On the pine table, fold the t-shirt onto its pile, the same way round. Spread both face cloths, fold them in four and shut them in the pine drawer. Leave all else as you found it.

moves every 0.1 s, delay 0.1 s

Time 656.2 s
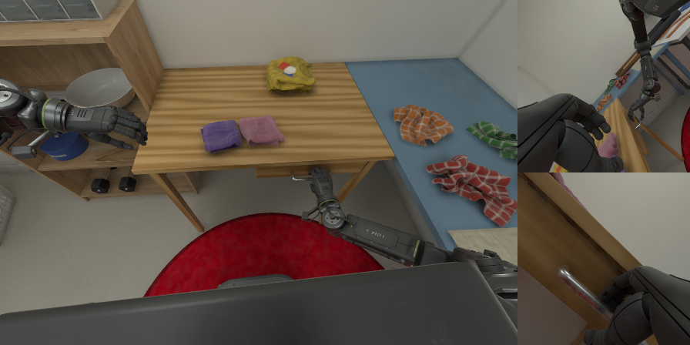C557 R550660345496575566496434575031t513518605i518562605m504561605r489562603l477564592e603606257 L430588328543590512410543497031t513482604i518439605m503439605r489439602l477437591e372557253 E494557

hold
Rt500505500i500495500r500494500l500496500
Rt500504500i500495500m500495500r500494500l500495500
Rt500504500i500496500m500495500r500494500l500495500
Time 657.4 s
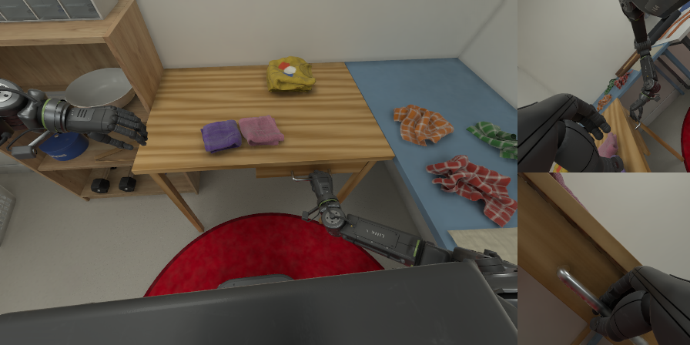C557 R550660345497575566495434575001t513533605i518547606m504545605r489546603l477554592e603606257 L430588328543590512410543497031t513482604i518439605m503439605r489439602l477437591e372557253 E494557

Rt501507497i500494498m500499499
Rt502516493i499489495m500498498r501498499
Rt503524486i499484492m500495496r501496498
Rt503523487i498485493m500494497r501495498l501498500
R500500498i497485493m500494497r500497499
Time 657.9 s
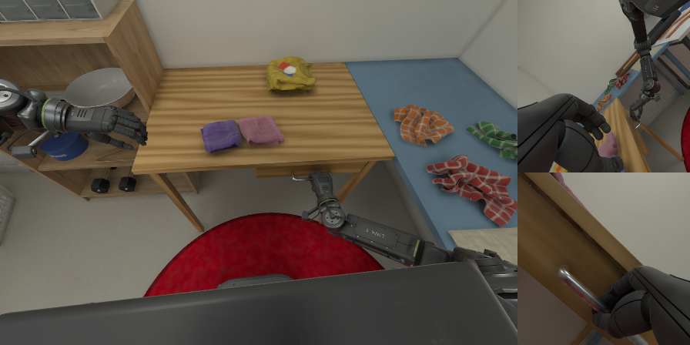C557 R550661345497575566496434575000t513538603i519545605m504543604r490545602l477553592e603606257 L430588328543590512410543497031t513482604i518439605m503439605r489439602l477437591e372557253 E494557

Rt502520489l501497499
Ri500484493r500497499
hold
hold
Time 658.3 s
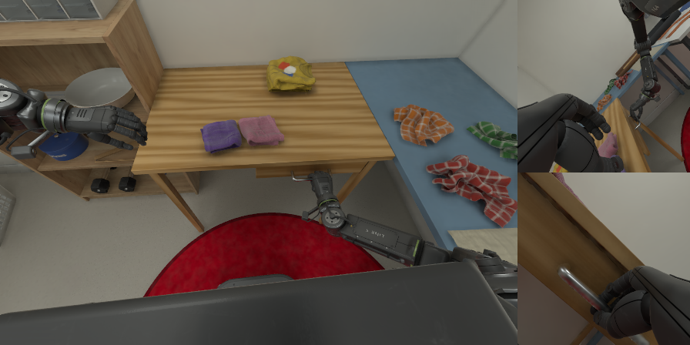C557 R550661345497575566495434575000t513540602i521545605m503540603r489544602l477553592e603606257 L430588327543590512410543497031t513482604i518439605m503439605r489439602l477437591e372557253 E494557

Rr501497499l500498500
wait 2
Rt504521488
R501499496
R501499495
R501498493
R501498491
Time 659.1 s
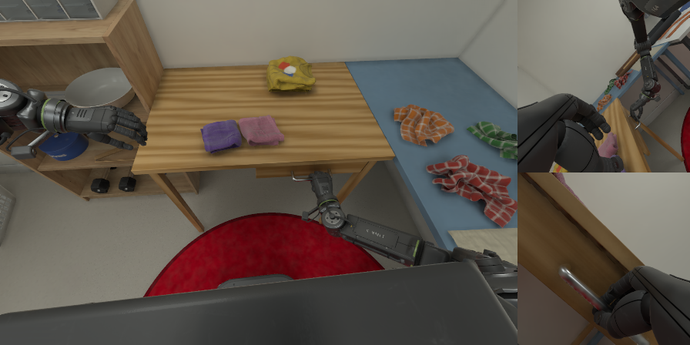C557 R550661345496575566495434575000t513540602i518546605m503540603r490544602l477553592e603606257 L430588327543590512410543497031t513482604i518439605m503439605r489439602l477437591e372557252 E494557

R501498489
R501499488
R501499488
R501498488
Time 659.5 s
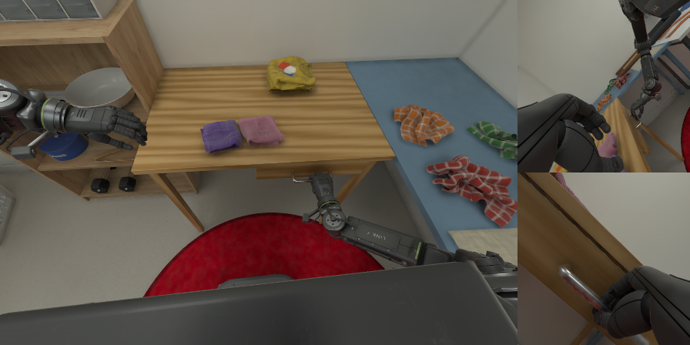C557 R550661343496575566495434575000t513540602i518546605m503540603r490544602l477553592e604605255 L430588327543590512410543497031t513482604i518439605m503439605r489439602l477437591e372557252 E494557

R501498488
R501498488
R501498488
R501498488
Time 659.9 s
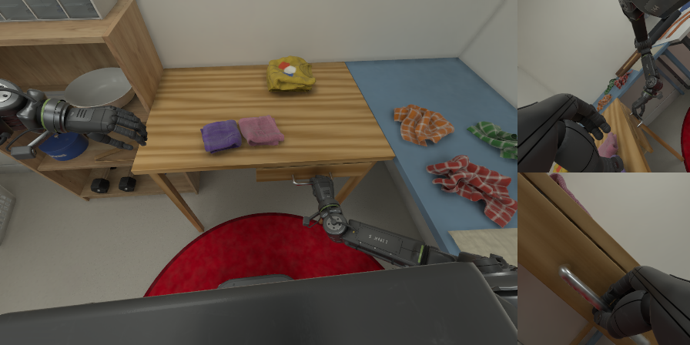C557 R550661340496575566495434575000t513540602i518546605m503540603r490544602l477553592e604605254 L430588327543590512410543497031t513482604i518439605m503439605r489439602l477437591e372557252 E494557

R501498488
R501498488
R501498488
R501498488
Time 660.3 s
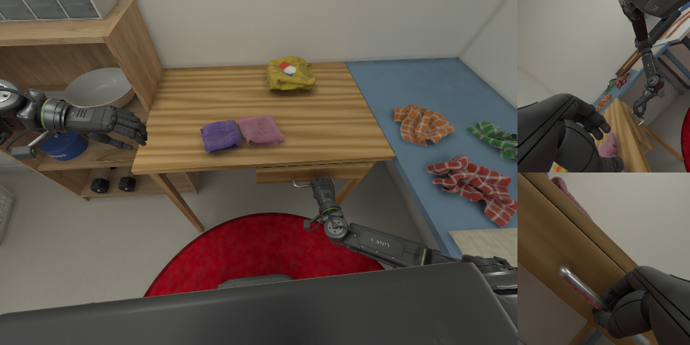C557 R550661338496575566495434575000t513540602i518546605m503540603r490544602l477553592e605604253 L430588327543590512410543497031t513482604i518439605m503439605r489439602l477437591e372557252 E494557

R501498488
R501498488
R501498488
R501498488
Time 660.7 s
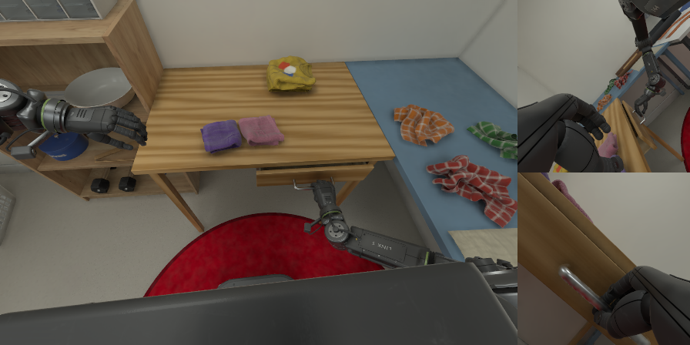C557 R551661335497575566495434575000t513540602i518546605m503540603r490544602l477553592e606604251 L430588327543590512410543497031t513482604i518439605m503439605r489439602l477437591e372557252 E494557

R501498489
R501498488
R501498488
R501498488
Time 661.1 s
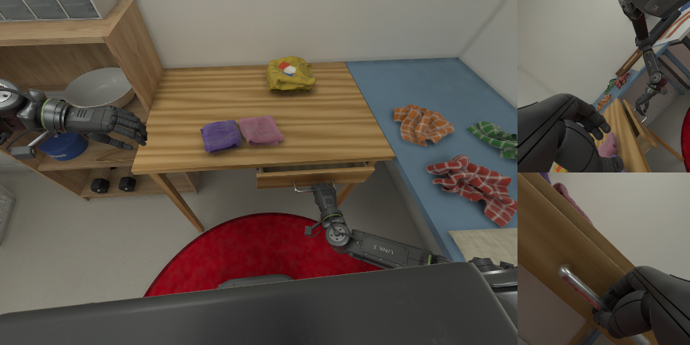C557 R551661333496575566495434575000t513540602i518546605m503540603r490544602l477553592e606604250 L430588327543590512410543497031t513482604i518439605m503439605r489439602l477437591e372557252 E494557

R501498488
R501498488
R501498488
R501498488
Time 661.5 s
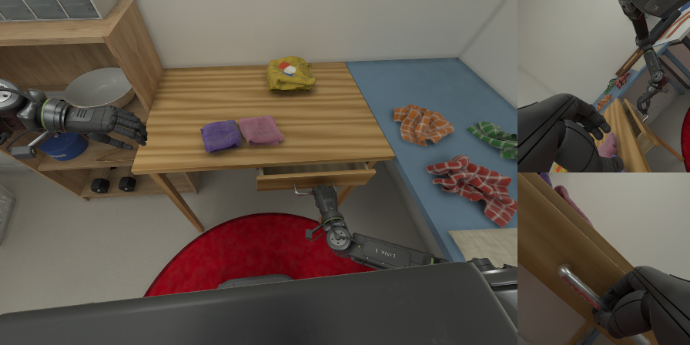C557 R551661330496575566495434575000t513540602i518546605m503540603r490544602l477553592e607603249 L430588327543590512410543497031t513482604i518439605m503439605r489439602l477437591e372557252 E494557

R501498488
R501498488
R501498488
R501498488
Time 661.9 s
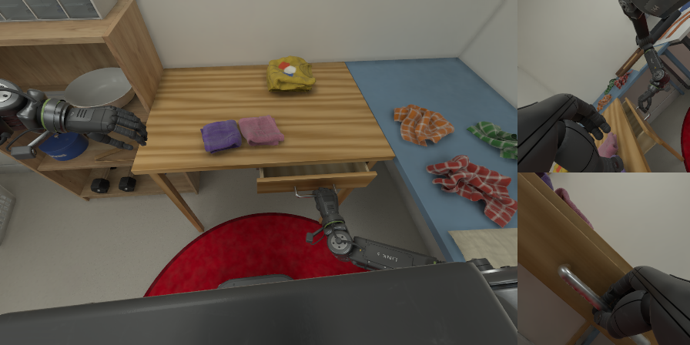C557 R551661328496575566495434575000t513540602i518546605m503540603r490544602l477553592e608603248 L430588327543590512410543497031t513482604i518439605m503439605r489439602l477437591e372557252 E494557

R501498488
R501498488
R501498488
R501498488
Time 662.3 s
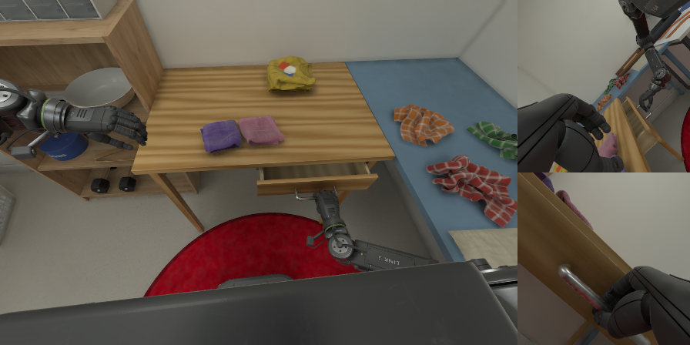C557 R551661325496575566495434575000t513540602i518546605m503540603r490544602l477553592e608602247 L430588327543590512410543497031t513482604i518439605m503439605r489439602l477437591e372557252 E494557

R501498488
R501498488
R501498488
R501498488
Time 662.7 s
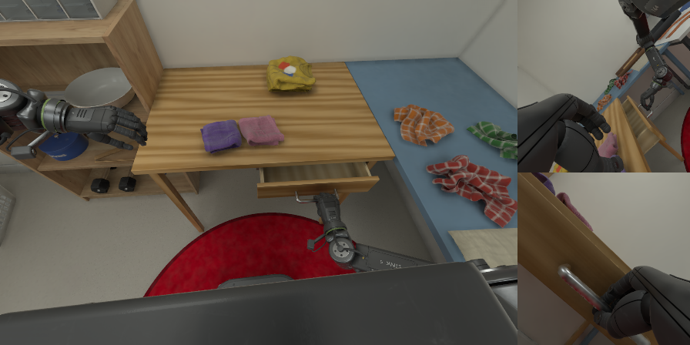C557 R551661323496575566495434575000t513540602i518546605m503540603r490544602l477553592e609602246 L430588327543590512410543497031t513482604i518439605m503439605r489439602l477437591e372557252 E494557

R501498488
R501498488
R500498488
R500498488
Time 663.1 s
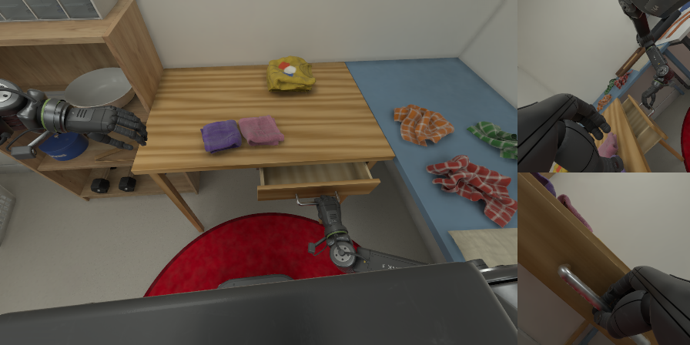C557 R551661321496575566495434575000t513540602i518546605m503540603r490544602l477553592e609601245 L430588327543590512410543497031t513482604i518439605m503439605r489439602l477437591e372557252 E494557

R501498487
R501498487
R501498488
R500498488
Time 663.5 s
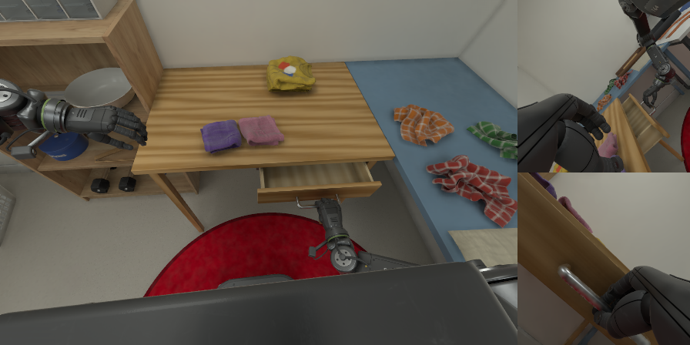C557 R551661318496575566495434575000t513540602i518546605m503540603r490544602l477553592e610601243 L430588327542590512410543497031t513482604i518439605m503439605r489439602l477437591e372557252 E494557

R500498488
R500498488
R501498488
R501498488
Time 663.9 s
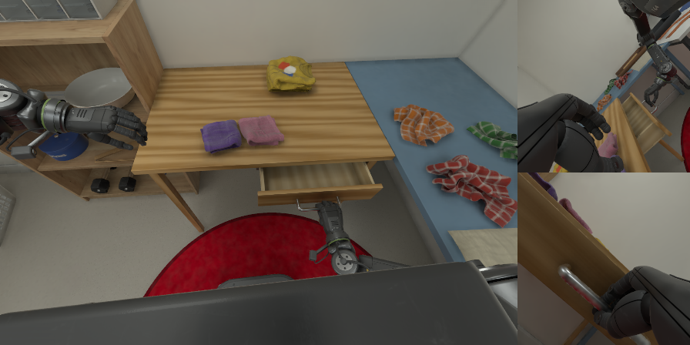C557 R552661315496575566495434575000t513540602i518546605m503540603r490544602l477553592e610600242 L430588327542590512410543497031t513482604i518439605m503439605r489439602l477437591e372557252 E494557

R500498488
R500498488
R500498488500501501500
R501498488
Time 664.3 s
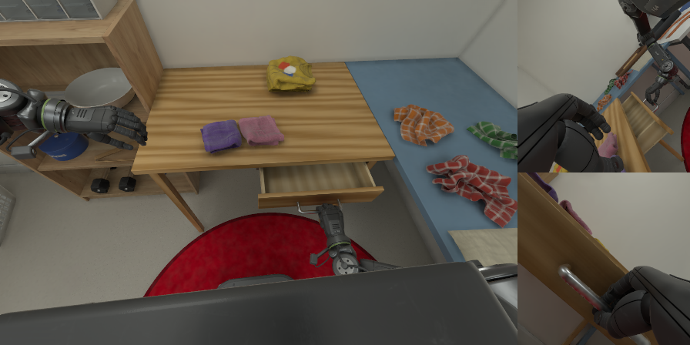C557 R552661313497575566495434575000t513540602i518546605m503540603r490544602l477553592e610600241 L430588327543590512410543497031t513482604i518439605m503439605r489439602l477437591e372557252 E494557

R501498487
R501498487
R500498488
R500498488
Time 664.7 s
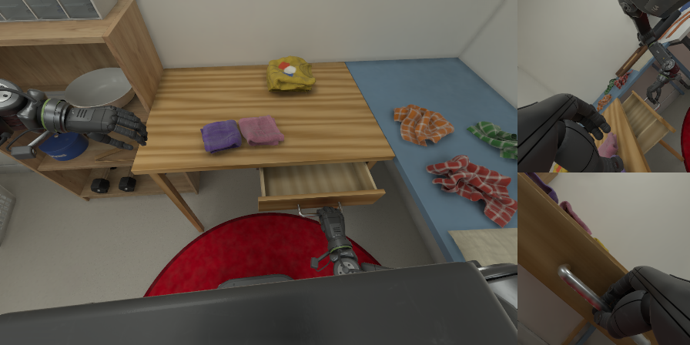C557 R552661311496576565496435576000t513540602i518546605m503540603r490544602l477553592e611599240 L430588327543590512410543497031t513482604i518439605m503439605r489439602l477437591e372557252 E494557

R500498488
R500498487
R500498487
R500498488
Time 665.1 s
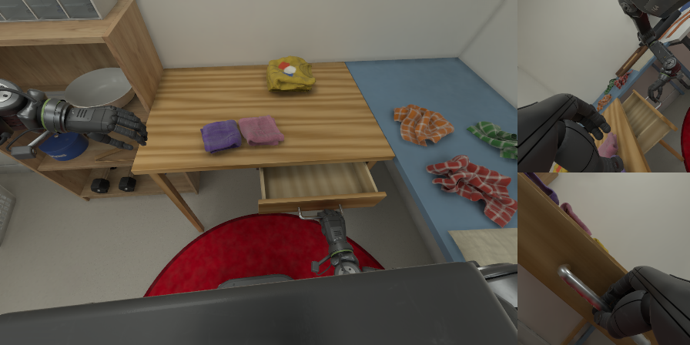C557 R552661308496576565496435576000t513540602i518546605m503540603r490544602l477553592e611599239 L430588327542590512410543497031t513482604i518439605m503439605r489439602l477437591e372557252 E494557

R500498488
R500498488
R500498487
R500498487
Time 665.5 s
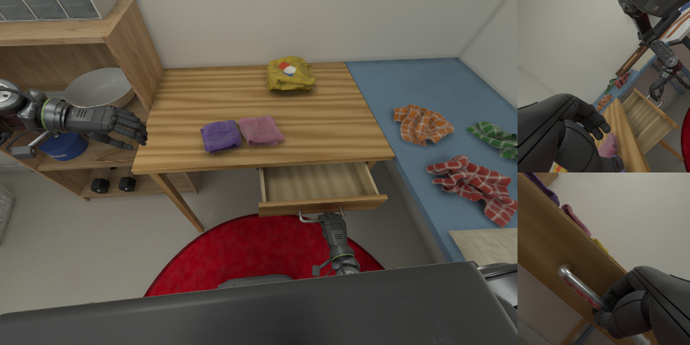C557 R552661306496576565496435576000t513540602i518546605m503540603r490544602l477553592e611599238 L430588327542590512410543497031t513482604i518439605m503439605r489439602l477437591e372557252 E494557

R500498488
R500498488
R500498488
R500498488
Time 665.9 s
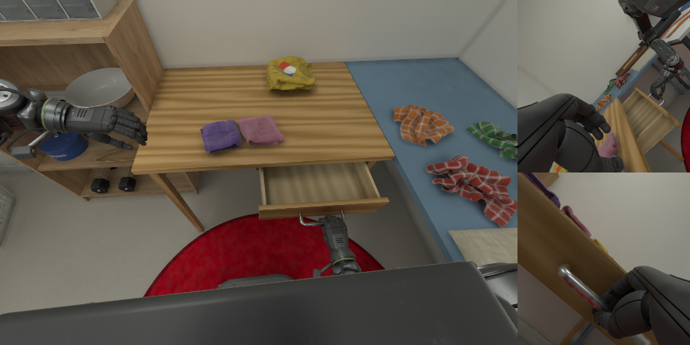C557 R552661303496576565496435576000t513540602i518546605m503540603r490544602l477553592e612598237 L430588327542590512410543497031t513482604i518439605m503439605r489439602l477437591e372557253 E494557

R500498488
R500498488
R500498487
R500498487
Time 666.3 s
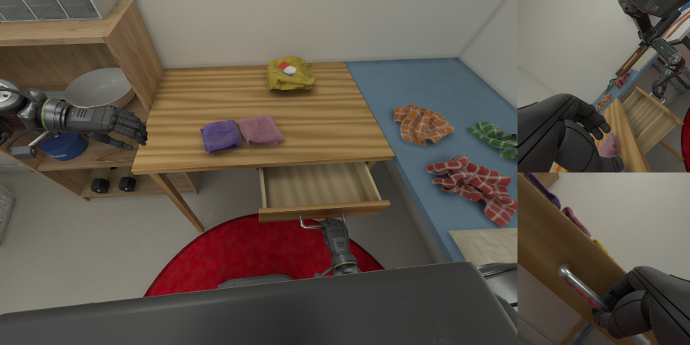C557 R552661301496576565496435576000t513540602i518546605m503540603r490544602l477553592e612598236 L430588327542590512410543497031t513482604i518439605m503439605r489439602l477437591e372557253 E494557

R500498488
R500498488
R500498488
R500498487
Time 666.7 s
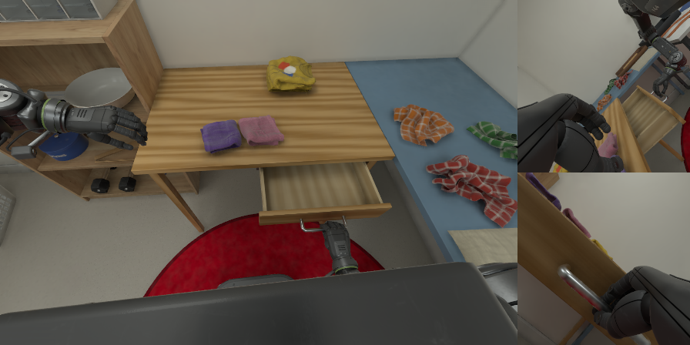C557 R552661298496576565496435576000t513540602i518546605m503540603r490544602l477553592e612597236 L430588327542590512410543497031t513482604i518439605m503439605r489439602l477437591e372557253 E494557

R500498487
R500498487
R500498488
R500498488
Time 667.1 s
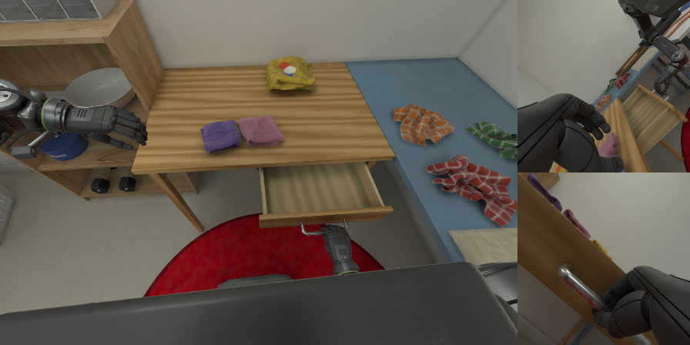C557 R553661296496576565496435576000t513540602i518546605m503540603r490544602l477553592e612597235 L430588327542590512410543497031t513482604i518439605m503439605r489439602l477437591e372557253 E494557

R500498488
R500498487
R500498487
R500498488
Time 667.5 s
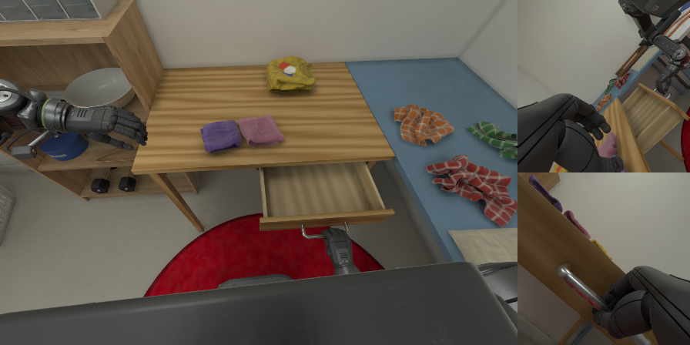C557 R553661293496576565496435576000t513540602i518546605m503540603r490544602l477553592e612596234 L430588327542590512410543497031t513482604i518439605m503439605r489439602l477437591e372557253 E494557

R500498489
R500498491
R500498492
hold
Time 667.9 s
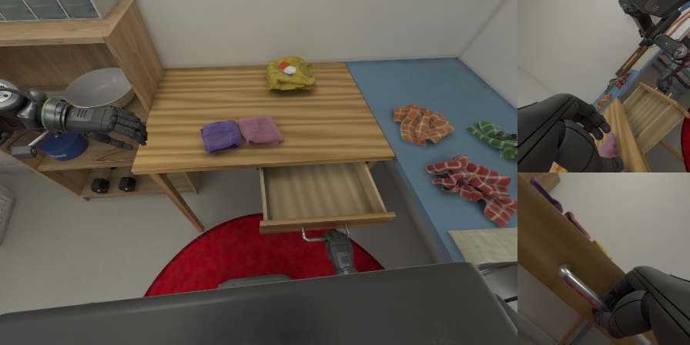C557 R553661291496576565496435576000t513540602i518546605m503540603r490544602l477553592e612596233 L430588327542590512410543497031t513482604i518439605m503439605r489439602l477437591e372557253 E494557

R500498494501501500500
hold
hold
R500501499500500500500
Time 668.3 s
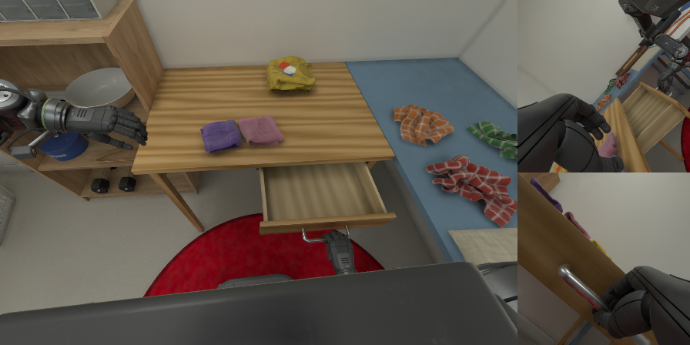C557 R553661291497575566496434575000t513540602i518546605m503540603r490544602l477554592e612596233 L430588327542590512410543497031t513482604i518439605m503439605r489439602l477437591e372557253 E494557

hold
hold
hold
hold
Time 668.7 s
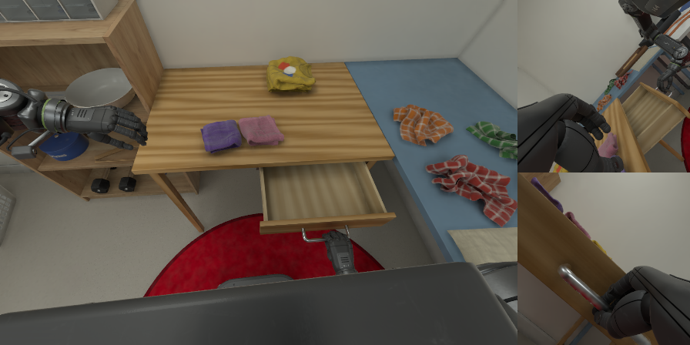C557 R553661291497575565496434575000t513540602i518546605m503540603r490544602l477553592e612596233 L430588328543590512410543497031t513482604i518439605m503439605r489439602l477437591e372557253 E494557

R500501499500500500500
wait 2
Rt503519488i499485493
R500501499
hold
Rt503518488
Ri502486494
Rt502512492i502491496m500498499l500499500
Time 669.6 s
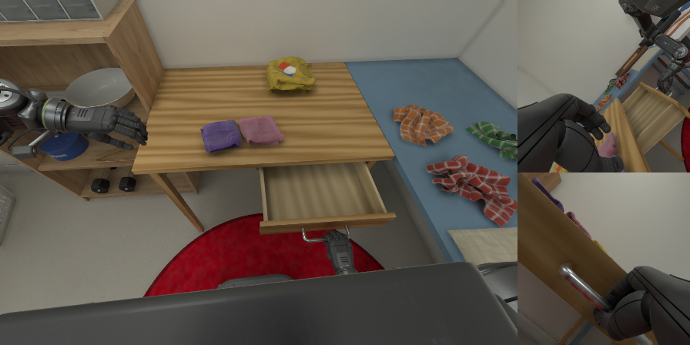C557 R553661291497576565495435576000t512541601i516546605m503540603r490543601l477553592e612596233 L430588328543590512410543497031t513482604i518439605m503439605r489439602l477437591e372557253 E494557

R500498496t499501497i499500500m499500500r500499500
R499496494501501501500t498496500i495505502m500501501r500501500l500501500e501497494
R500495494t498495500i497505501m500502500r500502500l500502500e501497493
Rt498496500i499504500m500503500r500503500l500503500
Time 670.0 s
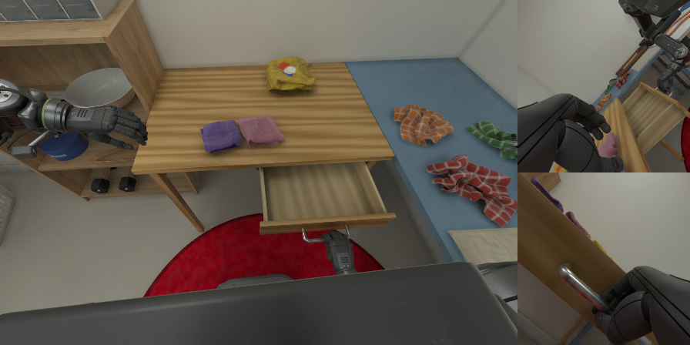C557 R553661291497576565496434575000t512538600i518548606m503540603r490544602l477554592e612596233 L430588328543590512410543497031t513482604i518439605m503439605r489439602l477437591e372557253 E494557

R500498496t498497500i499503500m500503500r500502499l500503500
Rt499493501i499506500m500509500r500504499l500506500
Rt501484503i500510500m500513500r500509499l500510500
Rt501483504i500511500m501516500r500515499l500510500
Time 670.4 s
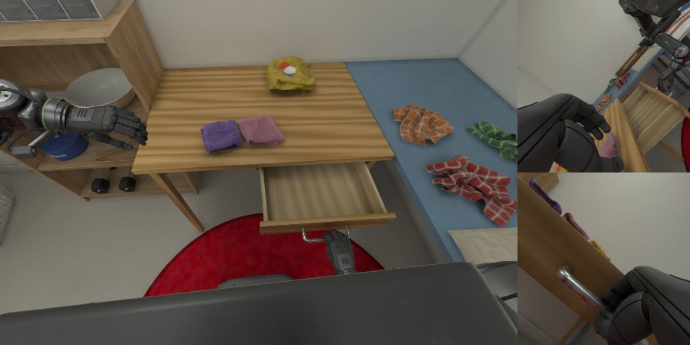C557 R553660290497575566497434575002t511534600i517552606m503546604r490549602l477557592e612596232 L430588328543590512410543497031t513482604i518439605m503439605r489439602l477437591e372557253 E494557

Ri501508500m501514501r501513499l500505500
Rt501494501m501507501r500508500l500500499
Ri501501500m500502501r500501501l500498500
Rt501499500l500498500
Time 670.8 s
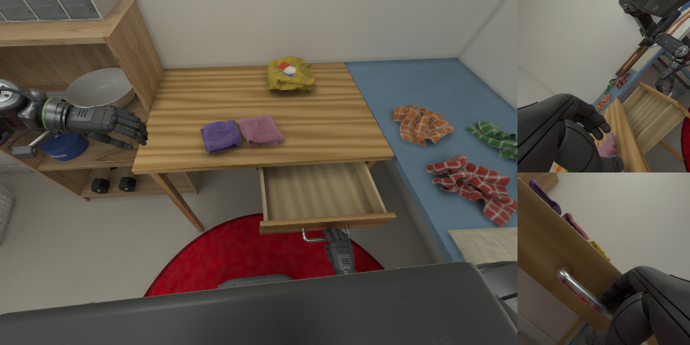C557 R553660290497575566497434575033t512517604i517563606m504563605r490564602l477565592e612596232 L430588328543590512410543497031t513482604i518439605m503439605r489439602l477437591e372557254 E494557

Ri500499499m500499500
Re501498496
R500500498
Re500498491
R500500497500499500500
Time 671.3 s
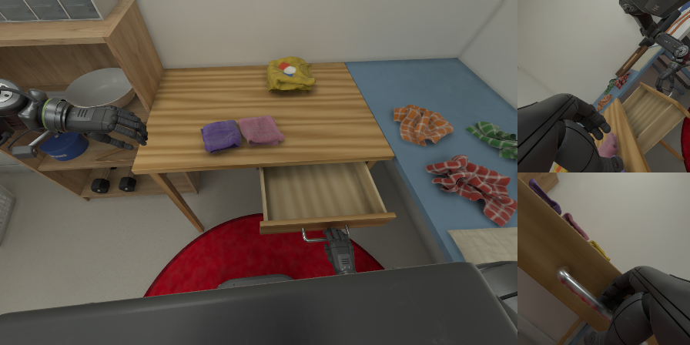C557 R553660290497575566497434575032t512517604i518561605m503562605r490562602l477564592e612596231 L430588328543590512410543497031t513482604i518439605m503439605r489439602l477437591e372557254 E494557

Re500498491
hold
R501501499
hold
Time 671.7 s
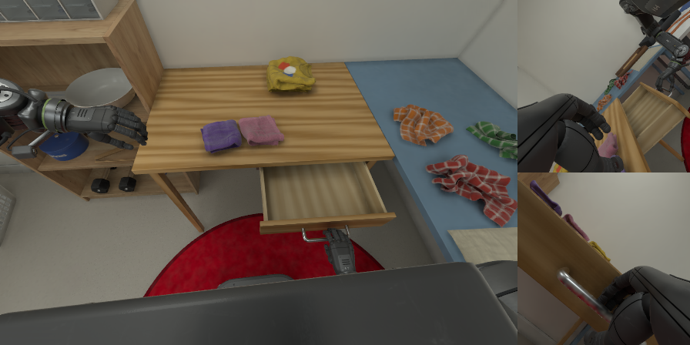C557 R553660290496575566496434575032t512517604i518561605m503562605r490562602l477564592e612596228 L430588328543590512410543497031t513482604i518439605m503439605r489439602l477437591e372557254 E494557

hold
hold
R501500498
R501499496
R501496494
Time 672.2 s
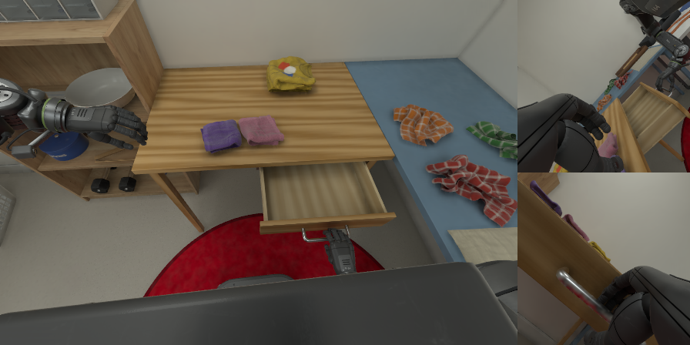C557 R553659290496575566496434575032t512517604i518561605m503562605r490562602l477564592e612596228 L430588328543590512410543497031t513482604i518439605m503439605r489439602l477437591e372557254 E494557

R502493491e504492494
R502489490501500500500e504490489
R502484491e505488490
R501480494502500500500e506487491
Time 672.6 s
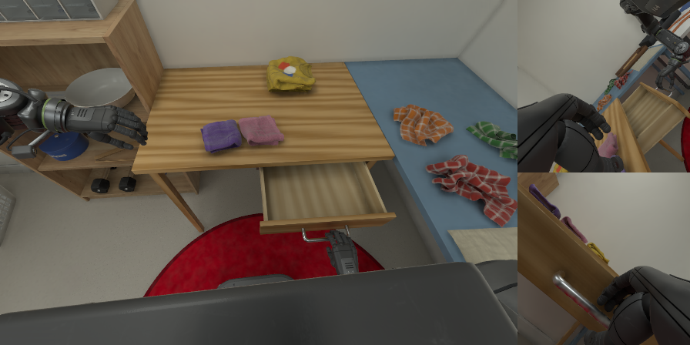C557 R553657287496575566496434575032t512517604i518561605m503562605r490562602l477564592e613594226 L430588328543590512410543497031t513482604i518439605m503439605r489439602l477437591e372557254 E494557

R500477498504499500500e506487492
R499475501506499500500e507487494
R499475503507498501500
R499476504506498501500
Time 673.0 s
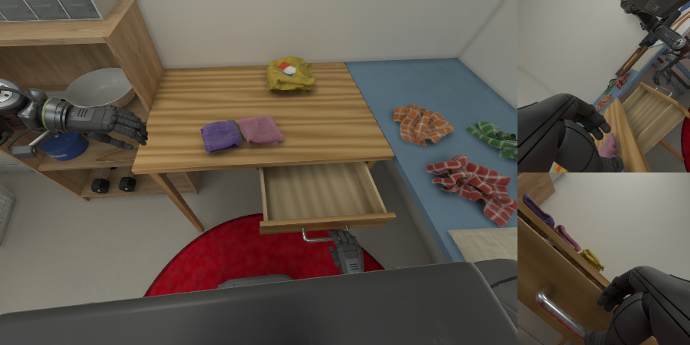C557 R553650286496573568495432573032t512517604i518561605m503562605r490562602l477564592e615590223 L430588328543590512410543497031t513482604i518439605m503439605r489439602l477437591e372557254 E494557

R498477506505498501500
R497478509505498500500
R497479513504498500500
R497481516504497500500
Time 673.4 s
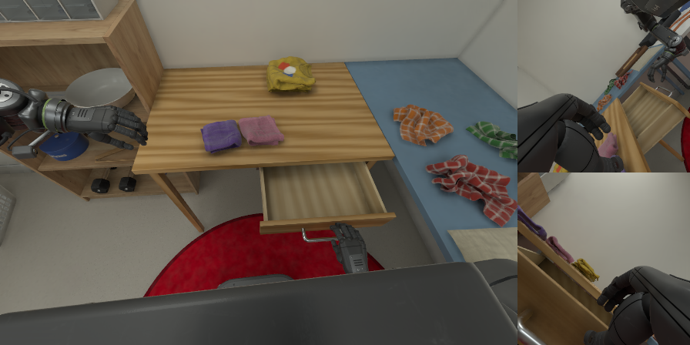C557 R552642289494569572494427569032t512517604i518561605m503562605r490562602l477564592e617587225 L430588328543590512410543497031t513482604i518439605m503439605r489439602l477437591e372557254 E494557

R497483516503497501500
R496487515
R497490513501498500500
R498493510501499500500
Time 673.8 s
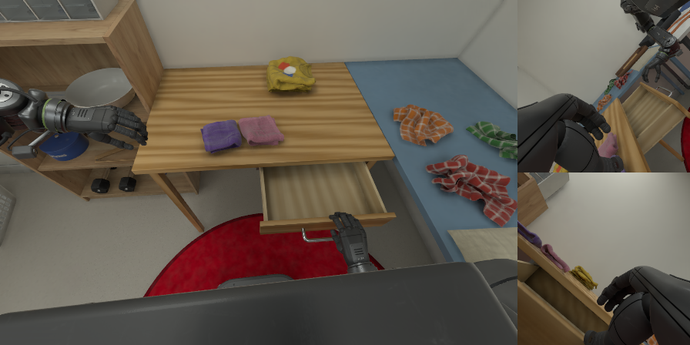C557 R551635295491566574492425566032t512517604i518561605m503562605r490562602l477564592e618585228 L430588328543590512410543497031t513482604i518439605m503439605r489439602l477437591e372557254 E494557

R499496506501499500500
hold
hold
hold
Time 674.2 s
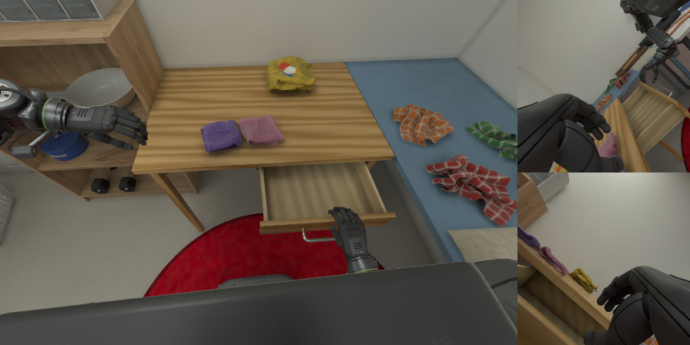C557 R551634297491566575492425565032t512517604i518561605m503562605r490562602l477564592e619585229 L430588328543590512410543497031t513482604i518439605m503439605r489439602l477437591e372557253 E494557

hold
R499500503500499500500t500494500i500507500m500506500r500507500l500506500
R497499508499499500500t500488500i500513500m500512500r500512500l500510500
R494497514498498500500t500483500i500517500m500517500r500517500l500513499
R492496519497497500500t500486500i500513500m500514500r500513500l500510498
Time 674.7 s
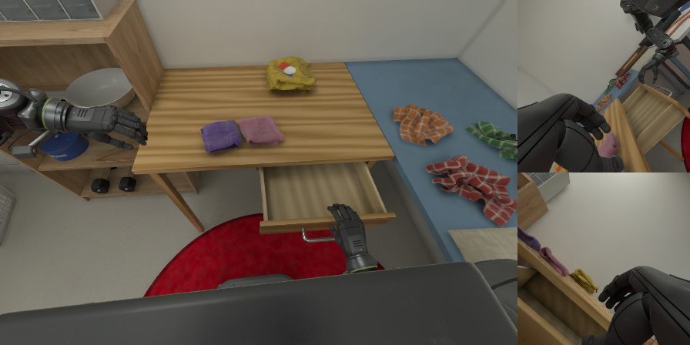C557 R550633298490566574491425565048t512509604i518570605m503570605r490571602l477572592e619585230 L430588328543590512410543497031t513482604i518439605m503439605r489439602l477437591e372557254 E494557

R490494525496496500500m500508500l500506498
R488492530496496499500l500505498
R486492532495496499500l500503499
R485491533495496499500
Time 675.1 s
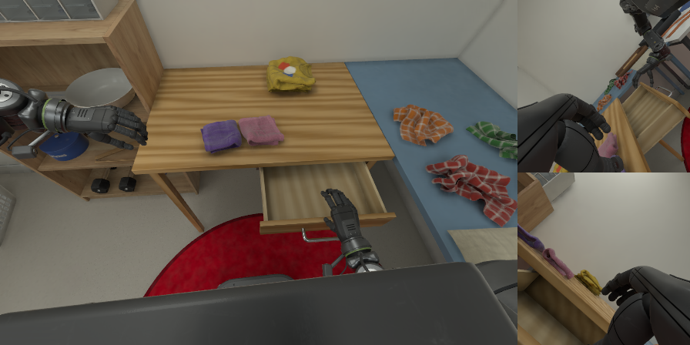C557 R547632306488569571489427568069t512498604i518580605m503580605r490581602l477579590e619586233 L430588328542590512410543497031t513482604i518439605m503439605r489439602l477437591e372557254 E494557

R483490533494496499500
R483490533494496499500
R483490533493497499500
R482490533493497498500
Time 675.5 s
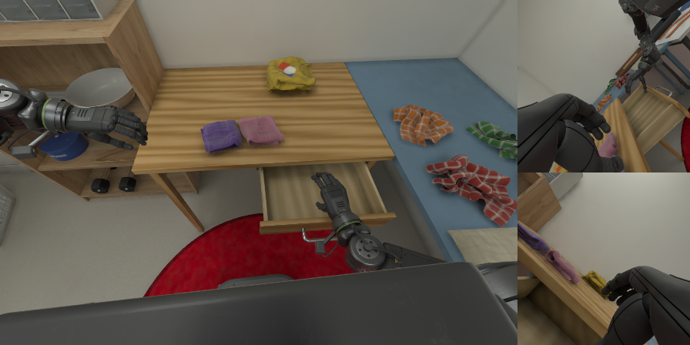C557 R541628318486574565484433573070t512498604i518580605m503580605r490581602l477582589e617591238 L430588328542590512410543497031t513482604i518439605m503439605r489439602l477437591e372557253 E494557

R481490532492497498500e490513533
R481489532492497498500e489511537
R481489532491498498500e487510540
R480488531491498497500
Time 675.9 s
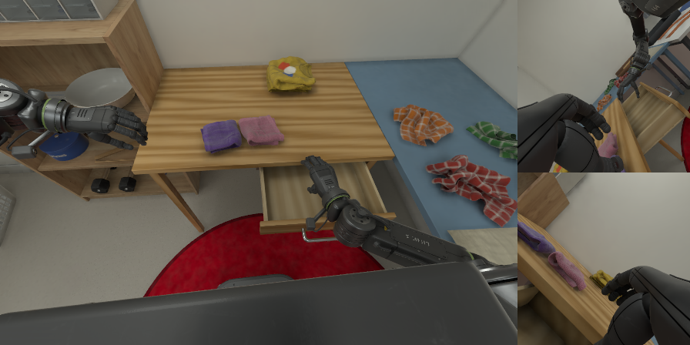C557 R536625328486579559481439577070t512498604i518580605m503580605r490581602l477582589e613596248 L430588328542590512410543497031t513482604i518439605m503439605r489439602l477437591e372557253 E494557

R479489531490498497500
R478488531490498497500
R478489531490498497500
R478490531490498497500
